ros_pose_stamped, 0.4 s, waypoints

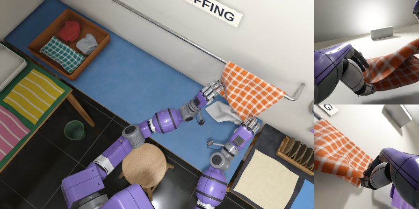R 846 96 1109, 91 33 -27, 25 9 96, 0, tips 15 39 125, 21 50 126, 5 49 126, -13 47 121. L 815 279 1097, 94 4 34, 34 2 -94, 44, tips 15 -15 124, 21 -76 126, 4 -73 126, -12 -77 122. Base. Camera 336 1 2126, 17 31 -93, 89 -46 1
right_pose: {position: {x: 0.8458, y: 0.0959, z: 1.1089}, orientation: {x: 0.457, y: 0.652, z: 0.494, w: 0.348}}
right_gripper: {position: 0.0000}
right_thumb: {thumb_x: 0.0152, thumb_y: 0.0395, thumb_z: 0.1249}
right_index: {index_x: 0.0214, index_y: 0.0504, index_z: 0.1257}
right_middle: {middle_x: 0.0047, middle_y: 0.0493, middle_z: 0.1264}
right_ring: {ring_x: -0.0127, ring_y: 0.0471, ring_z: 0.1214}
left_pose: {position: {x: 0.8146, y: 0.2794, z: 1.0972}, orientation: {x: -0.414, y: 0.397, z: -0.566, w: 0.591}}
left_gripper: {position: 0.0443}
left_thumb: {thumb_x: 0.0150, thumb_y: -0.0151, thumb_z: 0.1245}
left_index: {index_x: 0.0206, index_y: -0.0760, index_z: 0.1256}
left_middle: {middle_x: 0.0038, middle_y: -0.0728, middle_z: 0.1257}
left_ring: {ring_x: -0.0124, ring_y: -0.0770, ring_z: 0.1220}
base: {forward: 0.0000, left: 0.0000, turn_left: 0.000}

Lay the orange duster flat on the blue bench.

right_thumb: {thumb_x: 0.0204, thumb_y: 0.0786, thumb_z: 0.1030}
right_index: {index_x: 0.0185, index_y: 0.0265, index_z: 0.1131}
right_middle: {middle_x: 0.0049, middle_y: 0.0359, middle_z: 0.1185}
right_ring: {ring_x: -0.0127, ring_y: 0.0474, ring_z: 0.1217}
left_pose: {position: {x: 0.8130, y: 0.2801, z: 1.0947}, orientation: {x: -0.414, y: 0.397, z: -0.566, w: 0.591}}
left_gripper: {position: 0.0287}
left_thumb: {thumb_x: 0.0150, thumb_y: -0.0224, thumb_z: 0.1245}
left_index: {index_x: 0.0206, index_y: -0.0666, index_z: 0.1256}
left_middle: {middle_x: 0.0038, middle_y: -0.0631, middle_z: 0.1257}
left_ring: {ring_x: -0.0123, ring_y: -0.0677, ring_z: 0.1220}
